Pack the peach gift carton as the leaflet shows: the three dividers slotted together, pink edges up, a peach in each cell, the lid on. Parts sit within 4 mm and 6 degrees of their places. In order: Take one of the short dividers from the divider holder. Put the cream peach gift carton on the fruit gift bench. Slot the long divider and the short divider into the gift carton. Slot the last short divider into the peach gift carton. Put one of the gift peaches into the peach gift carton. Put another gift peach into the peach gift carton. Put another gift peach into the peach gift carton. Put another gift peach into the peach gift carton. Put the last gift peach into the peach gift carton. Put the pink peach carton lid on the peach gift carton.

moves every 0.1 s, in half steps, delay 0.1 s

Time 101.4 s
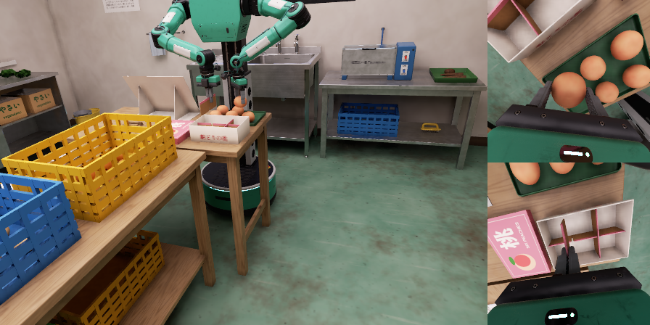C525 R456618676500600501594500466002e394541742 L489627711499600500457499590066e567522703

R499530502
R496512503
hold
hold
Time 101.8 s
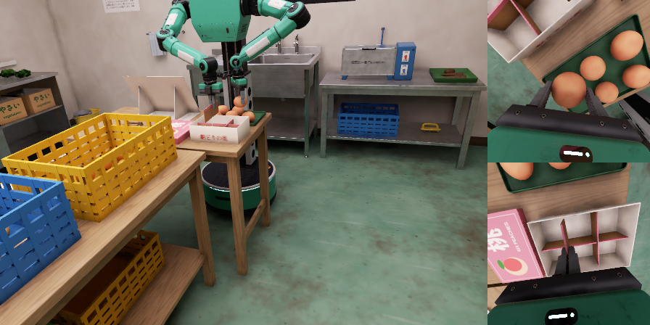C525 R456624675501600500595499468002e395543742 L489627711499600500457500590066e567522703

hold
hold
hold
hold
hold
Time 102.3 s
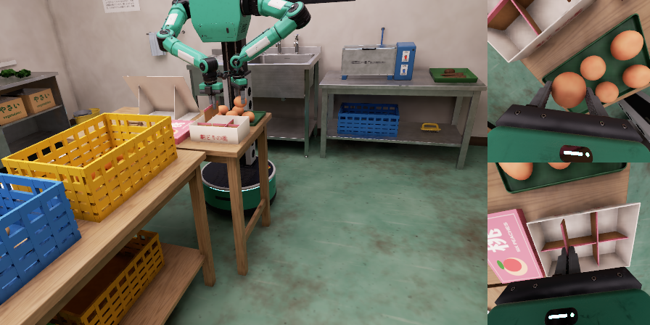C525 R456624675501600500595499468002e395543742 L489627711499600500457500590066e567522703

R498498504 L498496504
R496498503
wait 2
L498498504
hold
R497502505
